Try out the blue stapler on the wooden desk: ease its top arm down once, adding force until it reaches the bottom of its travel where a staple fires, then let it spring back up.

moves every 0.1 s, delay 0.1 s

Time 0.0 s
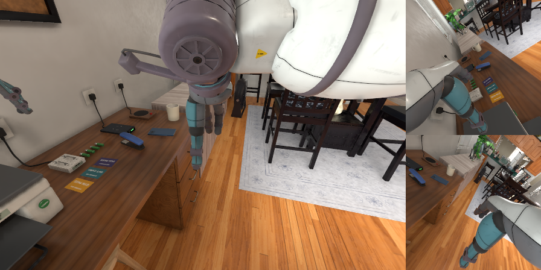C531 R501553336499600500526500597119t521486652i530630654m506630655e608501290 L368545347500600500475500403119t521514652i530370654m506370654e331571250

hold
Lt509495502i500496498m500499500
Lt546468501i502482492m500489498
Lt571431484i504471484m500472494
Lt560402459i506466476m500458485
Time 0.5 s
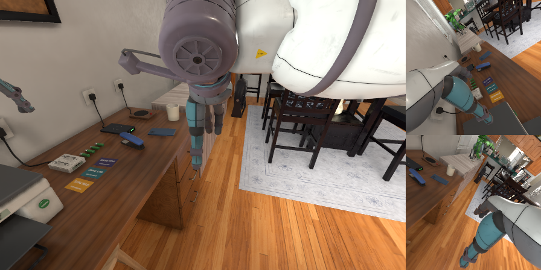C531 R501553336499600500526500597119t521486652i530630654m506630655e608501290 L368545347500600500475500403108t570482652i532352645m506356653e331571250

Lt511396443i506470473m501457476
Lt478425455i504480481m501472479
Lt477465479i501493493m500489490
Lt488491496i499501501m500501500
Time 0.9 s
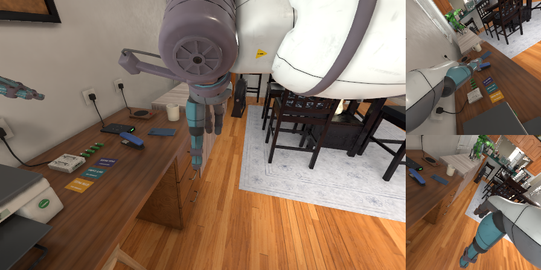C531 R501553336499600500526500597119t521486652i530630654m506630655e608501290 L368545347500600500475500403036t580376594i537327625m506313629e331571250

Lt496510509i491529522m499528519
Lt491527515i489570532m499592520
Lt478543513i492595522m502621476
Lt464552499i497574506m503589446
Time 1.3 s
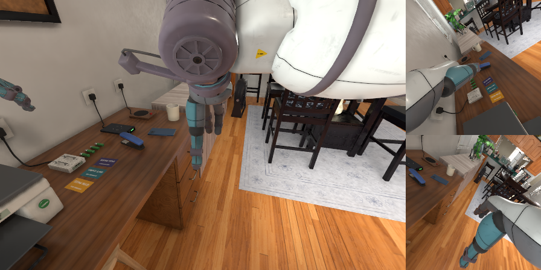C531 R501553336499600500526500597119t521486652i530630654m506630655e608501290 L368545347500600500475500403000t565401609i525396659m505410646e331571250

Lt466543491m503535453
Lt478526491
Lt489510494i500503499m500502492
Lt496502498i500503499m500501494
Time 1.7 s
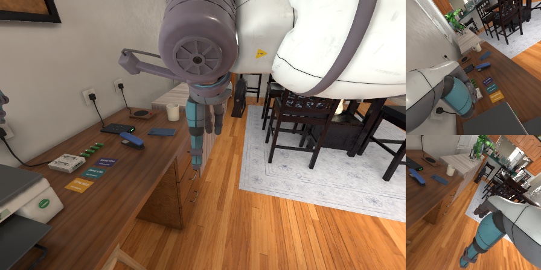C531 R501553336499600500526500597119t521486652i530630654m506630655e608501290 L368545347500600500474500403000t532443601i525434655m508445598e331571250

L502500507t498502499i501506498
L506500519501501499500
L511502534502503499500i501505499
L515503546502504498500i500503499
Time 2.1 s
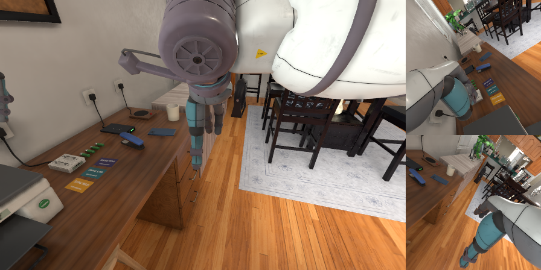C531 R501553336500600500526500597119t521486652i530630654m506630655e608501290 L370545354501600500473501404000t530445600i526440654m508446593e330566252

L517505553503504498500i500501500
L517507555503503498500i500499500
L517510554504503498500i500501500
L517511554504504497500i500501500
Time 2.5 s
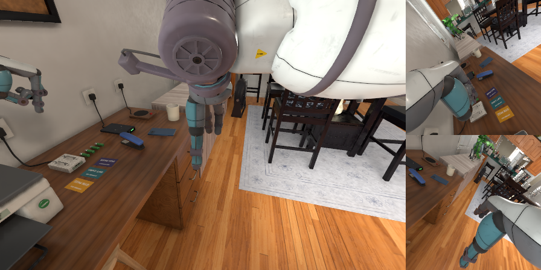C531 R501553336500600500526500597119t521486652i530630654m506630655e608501290 L377548375503600502468503405000t530446600i526441653m508446593e329548258

L517513554504504497500
L517515554504504497500
L517518553505503498500
L516520552505503498500e517457527
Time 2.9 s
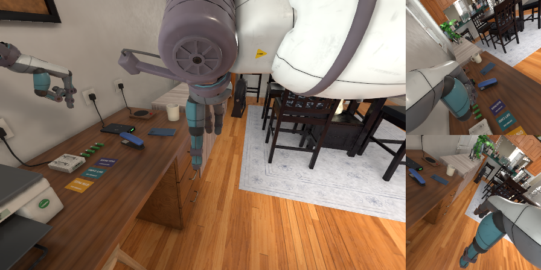C531 R501553336500600500526500597119t521486652i530630654m506630655e608501290 L384553397506600505463507407000t530446600i526441654m508446593e333525266

L516523551505504497500e520467532
L516525551504504497500e523475535
L515529550504504497500e525483538
L515531548504503497500
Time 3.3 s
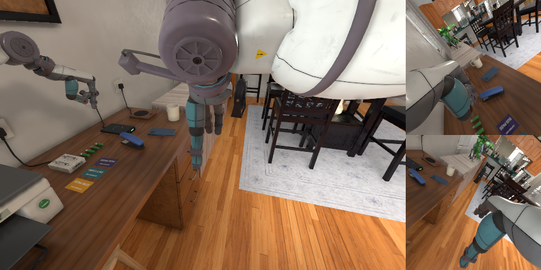C531 R501553336500600500526500597119t521486652i530630654m506630655e608501290 L390563417510599508458512410000t530446600i526441654m508446593e343513281

L514535545504503497500
L513538542504503498500
L511541537504504498500
L510541531504503498500
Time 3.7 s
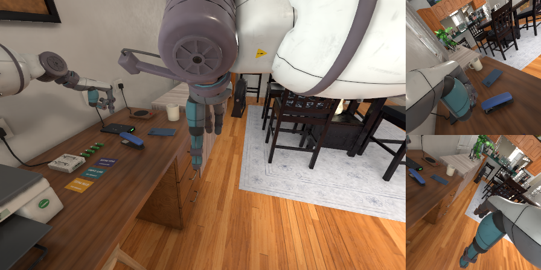C531 R501553336500600500526500597119t521486652i530630654m506630655e608501290 L395577434513599511454516413000t530446600i526441654m508446593e353514297

L507536523504502498500
L505528515503502499500
L502517508502501499500
hold
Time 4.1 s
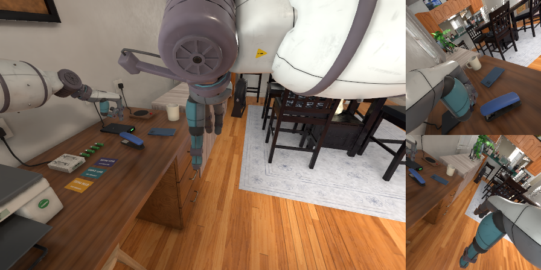C531 R501553336500600500526500597119t521486652i530630654m506630655e608501289 L397589441515598514452519415000t530446600i526441654m508446593e358521303

L500501501
hold
hold
L499509498
L499518497
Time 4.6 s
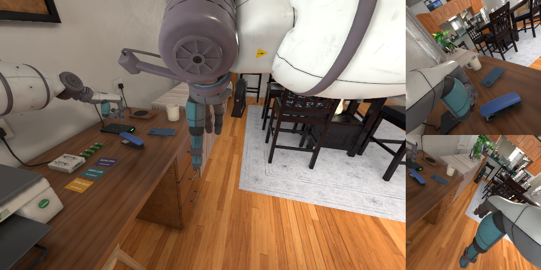C531 R501553336499600500526500597119t521486652i530630654m506630655e608501290 L397590442515598514452520415000t530446600i526441654m508446593e357522303

L498524496
L499523496
L499521496
L499517497
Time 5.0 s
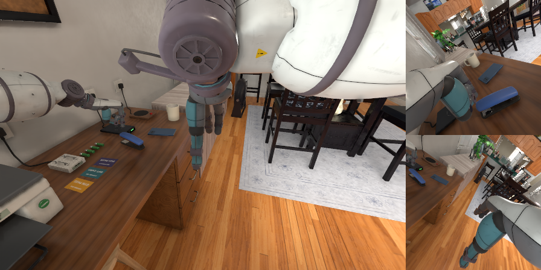C531 R501553336499600500526500597119t521486652i530630654m506630655e608501289 L397599440515598514452520415000t530446600i526441654m508446593e356525303

L499513498
L500510499
L500508500
L500508501
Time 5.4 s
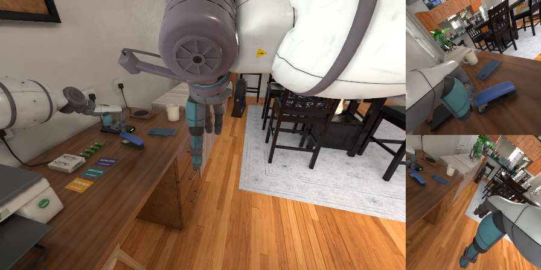C531 R501553336499600500526500597119t521486652i530630654m506630655e608501290 L397604439515598514452520415000t530446600i526441654m508446593e356527303

L499507501
L500507500
L499507500
L500508500
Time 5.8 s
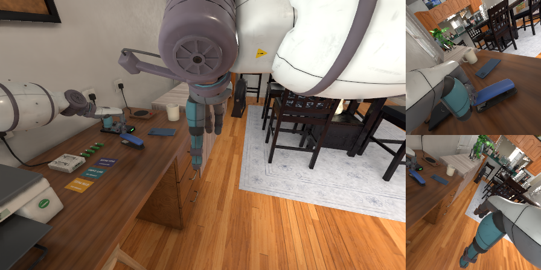C531 R501553336499600500526500597119t521486652i530630654m506630655e608501290 L396606439515598514452520415000t530446600i526440654m508446593e356528304

L500508501
L500509500
L500508500
L500508500i500499500
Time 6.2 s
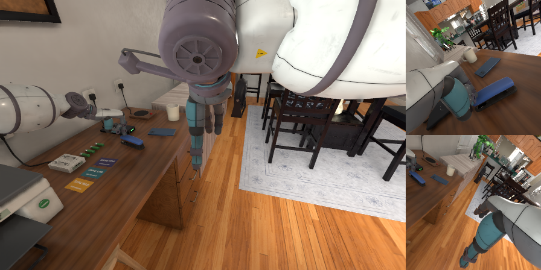C531 R501553336499600500526500597119t521486652i530630654m506630655e608501290 L396608440515598515452520415000t530446600i526441654m508446593e357530304

L500509500
L500510500
Li500498501
L500510500i499497501
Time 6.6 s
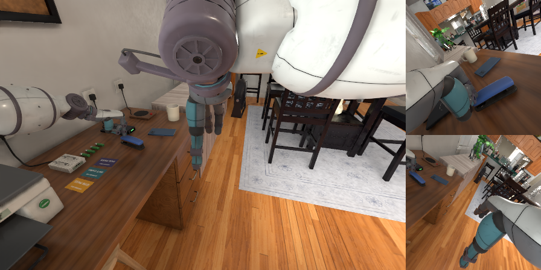C530 R501553336499600500526500597119t521486652i530630654m506630655e608501290 L396609440516598515452521415000t530447600i526441653m508446593e357530305

hold
Li500498501
hold
L500508500
L500503500
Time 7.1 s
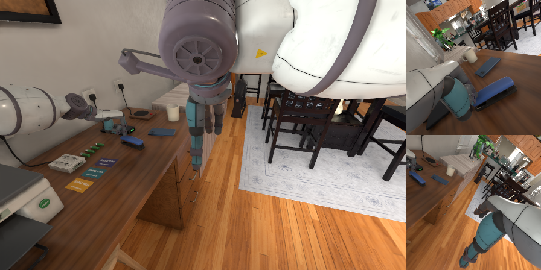C530 R501553336499600500526500597119t521486652i530630654m506630655e608501290 L396609440516598515452521415000t530446600i526440654m508446593e356530305

L500498500i500499500
L501492500
L500487499i500501500
L500483500
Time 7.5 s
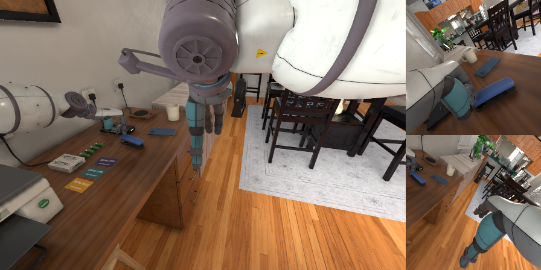C531 R501553336499600500526501597119t521486652i530630654m506630655e608501289 L396606440515598514452520415000t530446600i526440654m508446593e356528303

L499478499i499501500
L498470497
L495463492
L492458486i500501500
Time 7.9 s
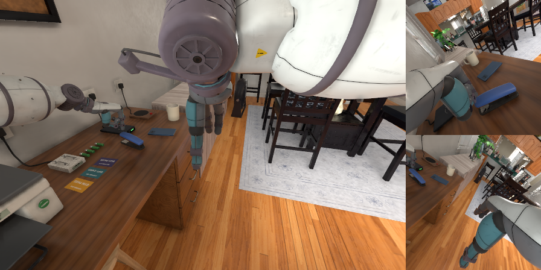C531 R501553336499600500526501597119t521486652i530630654m506630655e608501289 L396596439515598515452520415000t530446600i526440654m508446593e354524300

L489459480
L486463477e483488476
L487472478
L489481481
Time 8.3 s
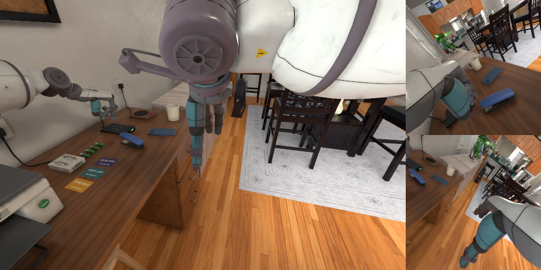C531 R501553336499600500526501597119t521486652i530630654m506630655e609501290 L391581431515598515452520415000t530446600i526441654m508446593e348519291

L493490487
L497496494
hold
hold
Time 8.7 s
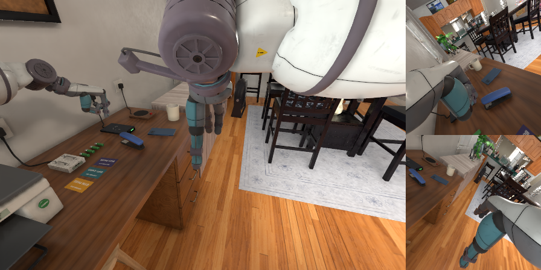C531 R501552336499600500526500597119t521486652i530630654m506630655e608501290 L389577426515598515452520415000t530446600i526441654m508446593e345519287

hold
L500500500
Lt500499505i499490503m500500505
Lt497509535i497469506m499496524
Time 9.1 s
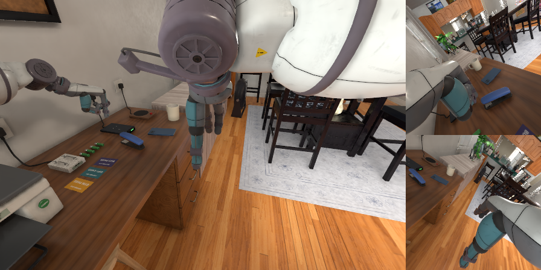C531 R501552336499600500526500597119t521486652i530630654m506630655e608501290 L389577426515598514452520415000t530445601i525438654m508446595e345519287

Lt494538552i500447503m498471549
Lt493560542i504450499m498434552
Lt495557516i505463495m499439532
Lt498531501i504480496m500461509
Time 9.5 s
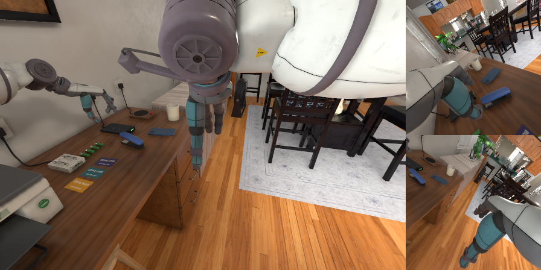C531 R501552336499600500526500597119t521486652i530630654m506630655e608501289 L389577426515598514452520415095t522500654i528380656m506389655e345519287

Lt499512498m500481500
Lt500505499
hold
hold
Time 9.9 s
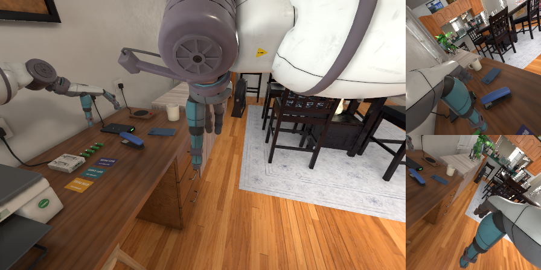C531 R501552336499600500526500597119t521486652i530630654m506630655e608501289 L389577426515598514452520415119t522514652i529371653m506371655e345519287

hold
hold
hold
hold
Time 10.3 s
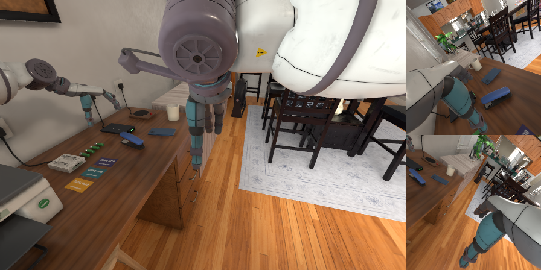C531 R501552336499600500526500597119t521486652i530630654m506630655e608501289 L389577426515598514452520415119t522514652i529371653m506370655e345519287

hold
hold
hold
hold
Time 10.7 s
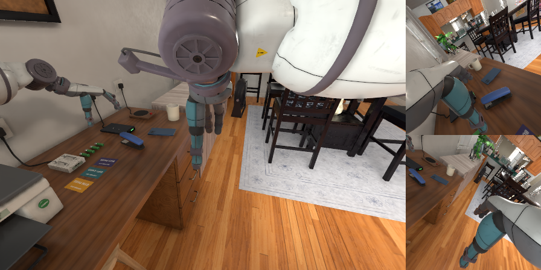C531 R501553336499600500526500597119t521486652i530630654m506630655e608501289 L389577426515598514452520415119t522514652i529371653m506370655e345519287

done
